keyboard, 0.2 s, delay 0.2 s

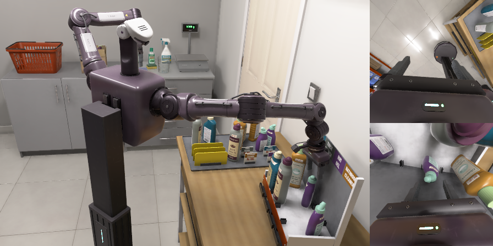R 567 735 1029, 20 98 5, -24 0 97, 60. L -278 482 1690, 0 100 0, 80 0 -61, 110. Base. Camera 959, 2 45 89, 100 -3 0

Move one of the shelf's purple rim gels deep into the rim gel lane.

R> a1 f11
